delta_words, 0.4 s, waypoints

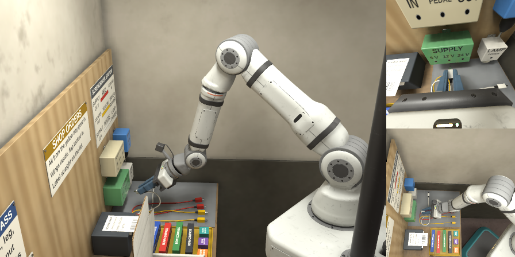R -182 767 1223, -81 59 6, 7 1 100, 11. Camera 856, -1 41 91, 100 1 0

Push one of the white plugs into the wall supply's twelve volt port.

R left 6 near 1 tipaway 0 close 11
